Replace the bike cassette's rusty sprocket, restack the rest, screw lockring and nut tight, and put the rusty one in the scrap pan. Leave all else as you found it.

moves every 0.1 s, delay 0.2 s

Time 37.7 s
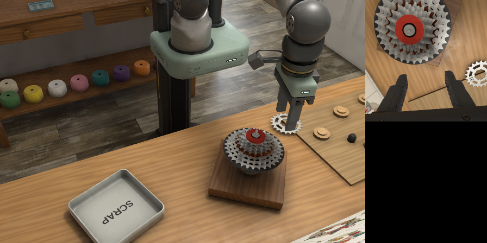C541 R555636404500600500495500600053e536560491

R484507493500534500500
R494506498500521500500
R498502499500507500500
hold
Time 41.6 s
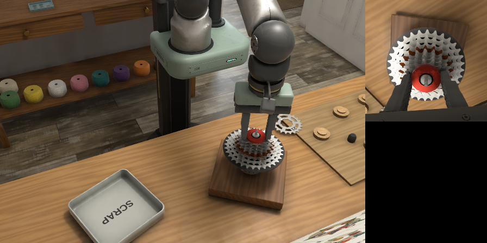C541 R541643399500600500400500504041e522562484

R501500499500444500500e484502496
R501500500500443500500
R501500500500443500500
R501499500500443500500
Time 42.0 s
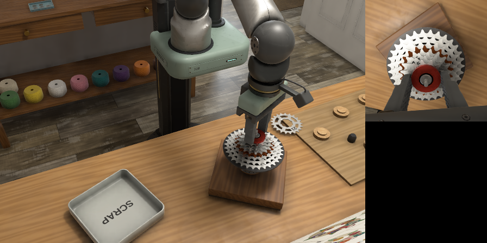C541 R541643399500600500432500427041e516562483

R501499500500443500500
R501499500500443500500
R501499500500443500500
R501499500500443500500
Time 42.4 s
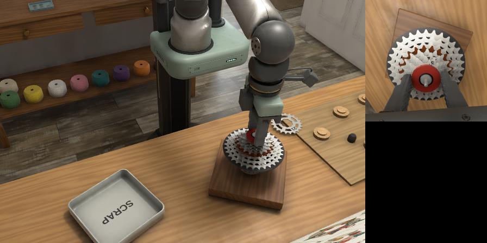C541 R541643399500600500523500403041e511563481

R501499500500444500500
R501499500501451500500
R501499500501459500500
R501499500500470500500
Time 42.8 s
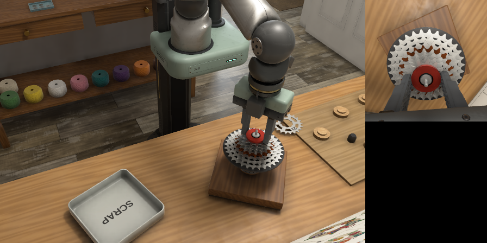C541 R541643399500600500588500453041e505565480

R501499500500481500510
R501499500500490500509
hold
hold
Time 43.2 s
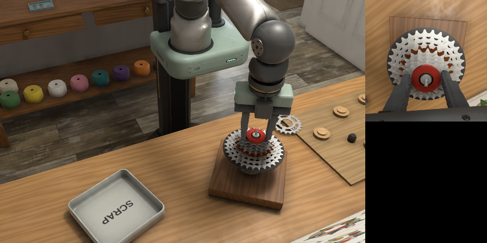C541 R542643399500600500600500491051e503566478

hold
hold
R500501500500525500500
R500501500500549500500
R500500500500556500500
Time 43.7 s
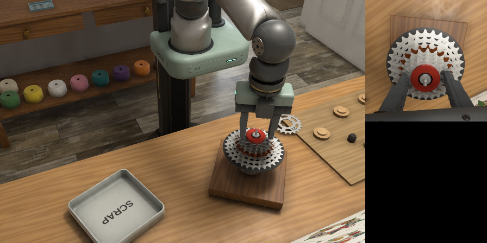C541 R542643399500600500599500487050e502566478

R499500500500557500500
R500500500500557500500
R500500500500557500500
R500500500500557500500
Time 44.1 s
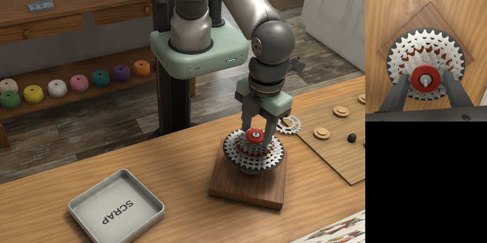C541 R541643399500600500555500417050e508564480

R500500500500557500500
R500500500500557500500
R500500500500557500500
R500500500500557500500
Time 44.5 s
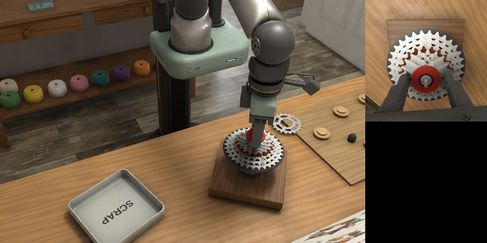C541 R541643399500600500472500404050e513563482

R500500500500557500500
R500500500500556500500e509499502
R500500500500556500500
R500500500500557500500
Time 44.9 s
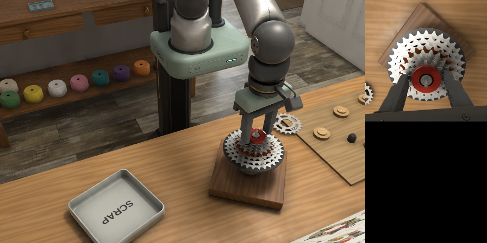C541 R542643399500600500413500451050e519562483

R500500500500557500500
R500501500500557500500
R500501500500557500500
R500500500500557500500
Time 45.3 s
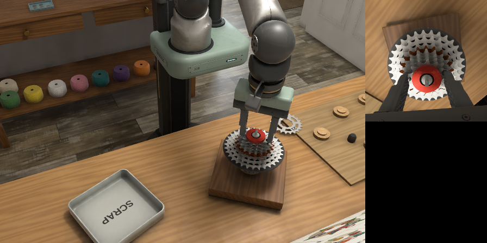C541 R541643399500600500410500544050e524562484

R500500500500557500500
R500500501500557500500
R500500500500557500500
R500500500500557500500
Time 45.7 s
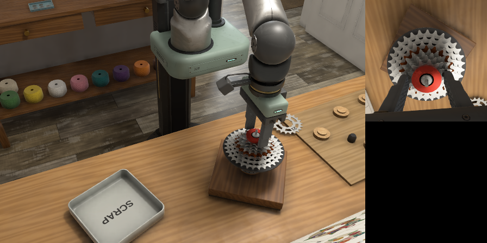C541 R542644399500600500477500597050e529562485

R500500500500555500500
R500500500500549500500
R500501500500541500500
R500500500500530500500
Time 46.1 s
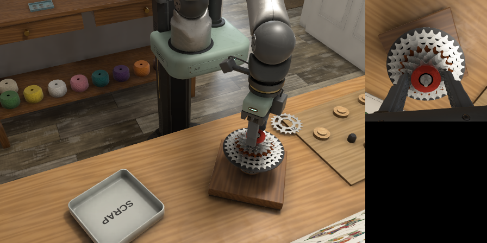C541 R541643399500600500557500582050e535564486

R500500500500519500460
R500500500500509500460
R500500500500502500460
R500500500500500500490
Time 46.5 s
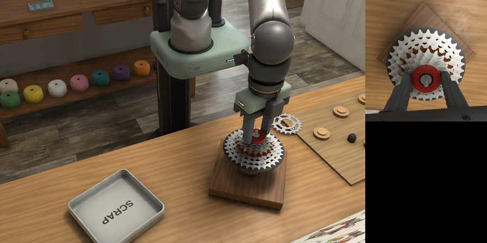C541 R541643399500600500585500553042e538565487

R500500500500500500490
R500500500500500500490
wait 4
R500500500500476500500
R500500500500451500500
R500500500500444500500
R500500500500444500500
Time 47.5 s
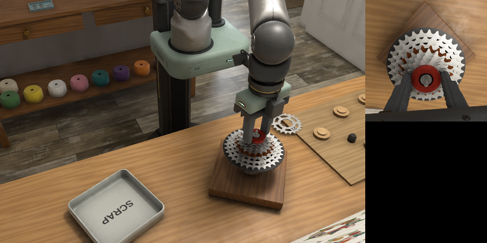C541 R541643399500600500577500564041e537564487

R500500500500443500500
R500500500500443500500
R500500500500443500500
R500500500500443500500
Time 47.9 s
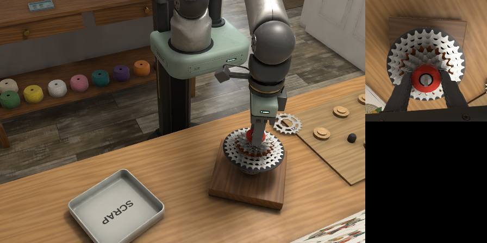C541 R541643399500600500501500600041e532563486

R500500500500443500500
R500500500500443499500
R500500500500443499500
R500500499500443500500
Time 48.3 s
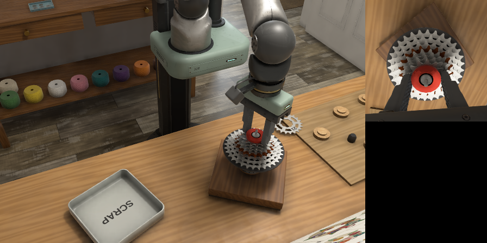C541 R541643399500600500424500565041e527562485

R501500499500443500500
R501500499500443500500
R501500499500443500500e484501496
R501500499500443499500
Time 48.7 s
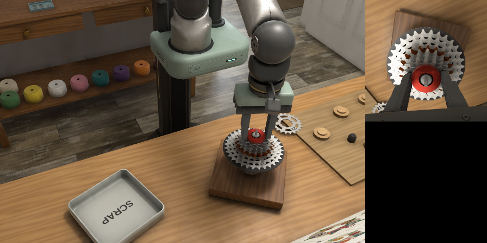C541 R541643399500600500401500483041e521562484

R501500499500443499500
R501500500500443500500
R501500500500443500500
R501500500500443499500
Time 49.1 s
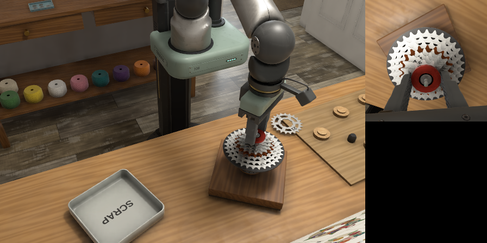C541 R541643399500600500449500414041e515562482

R501500500500443499500
R501500500500443500500
R501500500500443500500
R501500500500444500500
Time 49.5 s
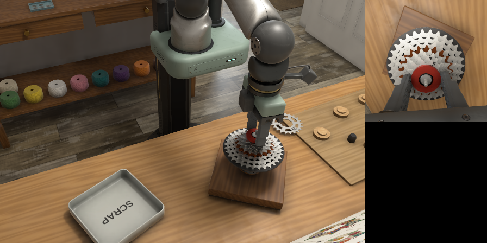C541 R541643399500600500534500406041e509563481

R501500500500450500500
R501500500501459500500
R501500500501471500500
R501500500500481500510
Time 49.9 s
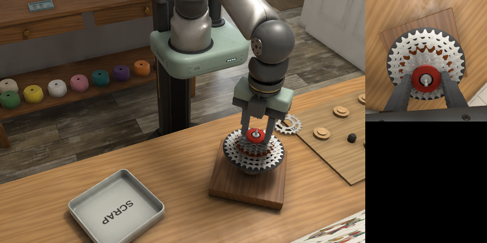C541 R541643399500600500588500453041e504565479

R501500500500490500508
hold
hold
hold
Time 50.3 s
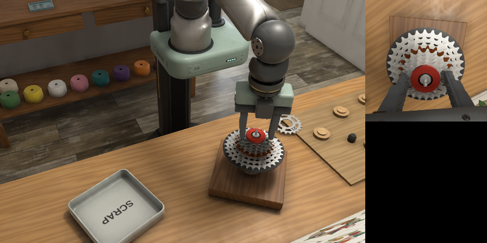C541 R542643399500600500600500492050e502566478

hold
R500500500500524500500
R500500500500549500500
R500500500500557500500
R499500500500557500500
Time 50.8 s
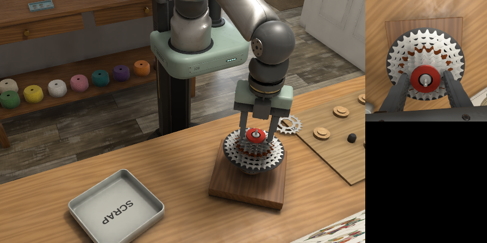C541 R542643399500600500595500467049e503566478

R499500500500557500500
R500500500500557500500
R501500500500557500500
R500500500500556500500
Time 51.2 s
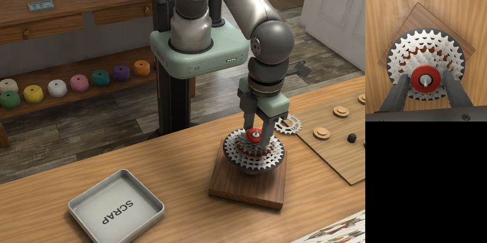C541 R541643399500600500536500407049e509564480

R500500500500557501500
R500500501500557500500
R500500500500557500500
R499500500500557500500e509501501
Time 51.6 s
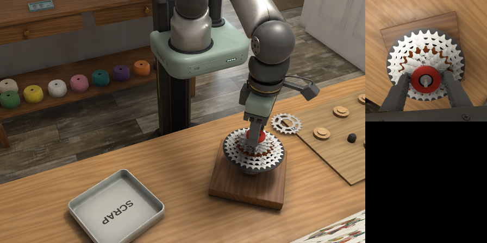C541 R542643399500600500451500413049e515562482

R500501500501557500500
R500500500500557500500
R500500500500556500500
R500500500500556500500
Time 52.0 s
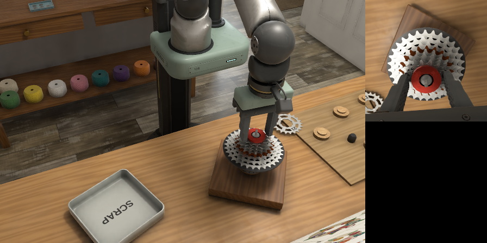C541 R541643399500600500402500481049e519562483

R500500500500557500500
R501500500500557500500
R500500500500557500500
R500501500500557500500
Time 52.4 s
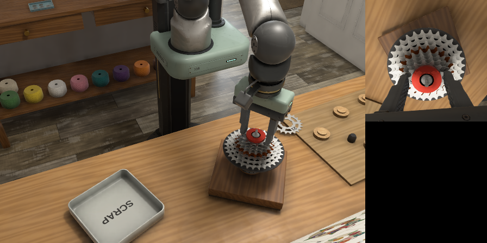C541 R542643399500600500416500554049e525562485

R500500500500557500500
R500500500500557500500
R500500500500556500500
R500500500500555500500
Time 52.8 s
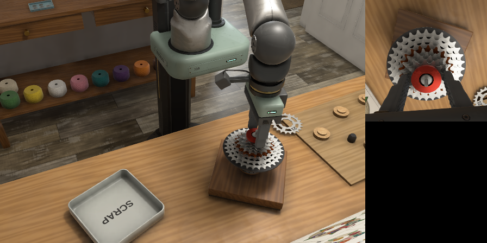C541 R541643399500600500499500600049e531563486

R500500500500549500500
R500501500500541500500
R500501500500530500500
R500500500500519501460
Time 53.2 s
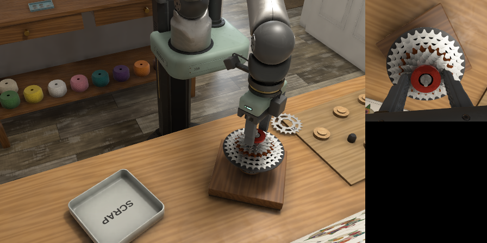C541 R542643399500600500570500572049e536564487

R500499500500509501460
R500500500500503500460
R500500500500500500490
R500500500500500500490
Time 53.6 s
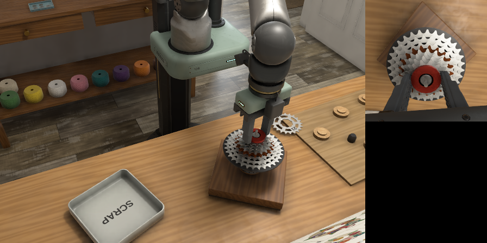C541 R541644399500600500585500552042e538565487

R500500500500500500490
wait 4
R500500500500475500500
R500500500500451500500
R500500500500444500500
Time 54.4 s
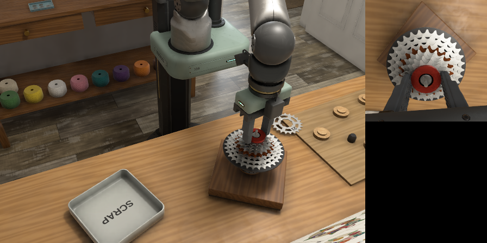C541 R541644399500600500583500556042e538565487

R500500500500444500500
R500500500500443500500
R500500500500443500500
R500500500500443500500
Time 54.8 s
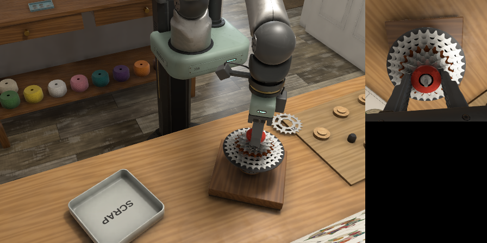C541 R542644399500600500512500599042e533563486

R500499500500443500500
R500499500500443500500
R500499500500443500500
R500499499501443500500
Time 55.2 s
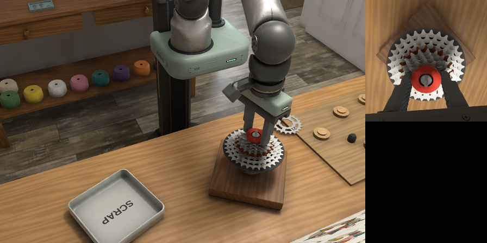C541 R541644399500600500431500573042e528562485

R500499499501443500500
R500499499500443500500
R501499499500443500500
R501499499500443500500
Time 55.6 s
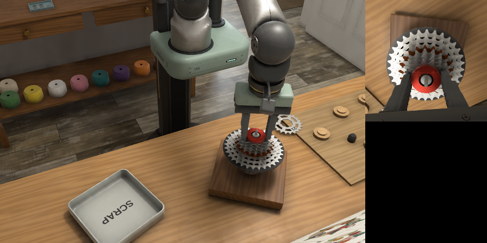C541 R541644399500600501400500494042e522562484

R501499499500443499500
R501499499500443499500
R501499499500443499500e484502496
R501499500500443499500
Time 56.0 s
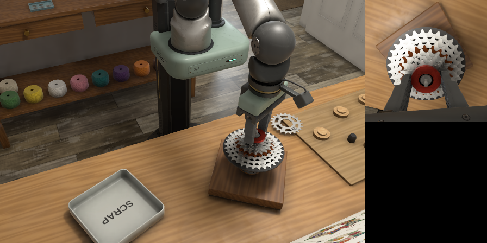C541 R541643399499600500440500420042e517562483

R501499500500443499500
R501499500500443500500
R501499500500443500500
R501499500500443500500
